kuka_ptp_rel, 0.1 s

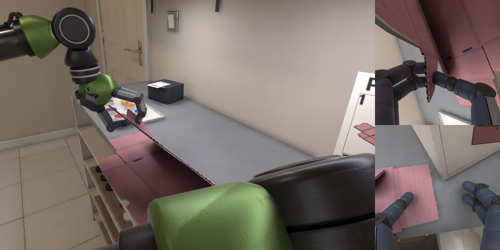R joints 18 -11 103 43 -78 59, 493 -270 23, 50 -10 -86, -7 -100 7, 78, tips 0 -48 146, 12 47 147, -12 47 146. L joints -10 -12 116 2 -98 -25, 472 109 88, 60 -40 -69, -56 41 -72, 0, tips 0 0 125, 12 -15 130, -12 -12 130. Torso joints 747. Base. Camera 277 -332 313, 56 71 -42, 80 -60 5

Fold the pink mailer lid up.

R: GRIP(81.2)
L: PTP_REL {A1 0.63, A2 0.96, A3 -0.40, A4 1.07, A5 -1.87, A6 0.02}
